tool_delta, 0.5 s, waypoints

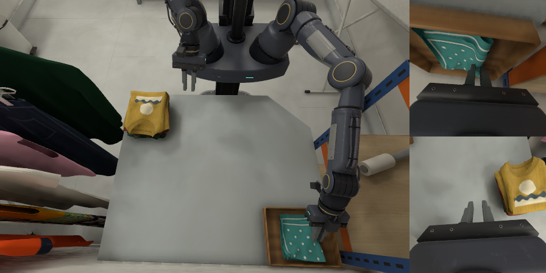R -69 631 500, -6 87 -50, -99 1 15, 20. L 358 773 -7, -6 79 -61, 100 5 -3, 10. Base. Camera 817, -2 91 42, 100 2 0

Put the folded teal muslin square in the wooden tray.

R500500500 L504504505500500500496 B500500500
